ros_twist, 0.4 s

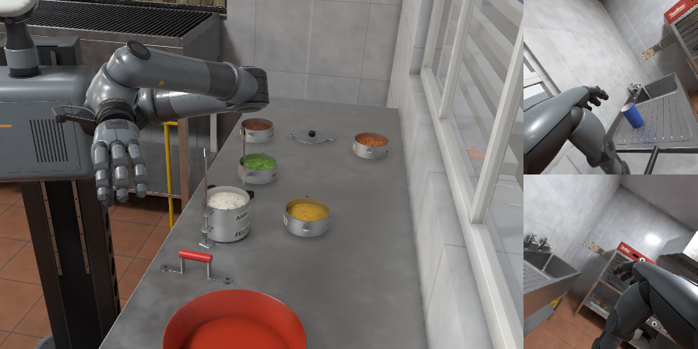R 663 -244 356, 59 -2 -81, 79 -20 58, 96, tips 17 -27 115, 31 120 115, 6 121 116, -19 121 112. L 571 241 357, 55 2 -83, -82 -20 -54, 96, tips 17 27 116, 31 -120 114, 6 -122 116, -19 -121 112. Base. Camera 1253 357 764, -87 14 -47, 14 99 3

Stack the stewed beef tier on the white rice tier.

right_twist: {linear: {x: 0.003, y: 0.001, z: 0.000}, angular: {x: 0.00, y: 0.00, z: 0.00}}
right_gripper: {position: 0.096}
right_thumb: {thumb_x: 0.000, thumb_y: 0.000, thumb_z: 0.000}
right_index: {index_x: 0.000, index_y: 0.000, index_z: 0.000}
right_middle: {middle_x: 0.000, middle_y: 0.000, middle_z: 0.000}
right_ring: {ring_x: 0.000, ring_y: 0.000, ring_z: 0.000}
left_twist: {linear: {x: 0.001, y: -0.001, z: -0.001}, angular: {x: 0.00, y: 0.00, z: 0.00}}
left_gripper: {position: 0.096}
left_thumb: {thumb_x: 0.000, thumb_y: 0.000, thumb_z: 0.000}
left_index: {index_x: 0.000, index_y: 0.000, index_z: 0.000}
left_middle: {middle_x: 0.000, middle_y: 0.000, middle_z: 0.000}
left_ring: {ring_x: 0.000, ring_y: 0.000, ring_z: 0.000}
cmd_vel: {linear: {x: -0.157, y: 0.001}, angular: {z: -0.046}}
